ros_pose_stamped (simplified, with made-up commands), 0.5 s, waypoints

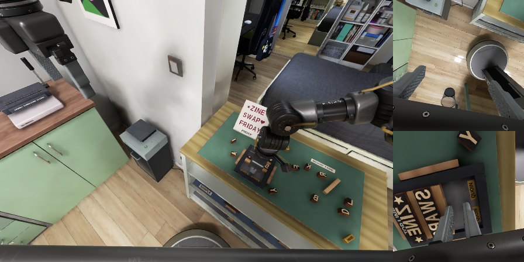R 424 -237 35, 0 0 -100, -80 60 0, 17. L 409 271 449, 0 0 -100, -52 -86 0, 110. Camera 126 1 634, 64 1 -77, 1 -100 0
right_pose: {position: {x: 0.4241, y: -0.2373, z: 0.0349}, orientation: {x: 0.448, y: -0.894, z: -0.001, w: 0.001}}
right_gripper: {position: 0.0168}
left_pose: {position: {x: 0.4093, y: 0.2707, z: 0.4493}, orientation: {x: -0.964, y: 0.267, z: -0.001, w: 0.001}}
left_gripper: {position: 0.1100}

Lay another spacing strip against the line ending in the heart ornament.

right_pose: {position: {x: 0.4228, y: -0.2398, z: 0.0528}, orientation: {x: 0.467, y: -0.884, z: 0.000, w: 0.000}}
right_gripper: {position: 0.0170}
left_pose: {position: {x: 0.4097, y: 0.2705, z: 0.4492}, orientation: {x: -0.964, y: 0.267, z: -0.001, w: 0.001}}
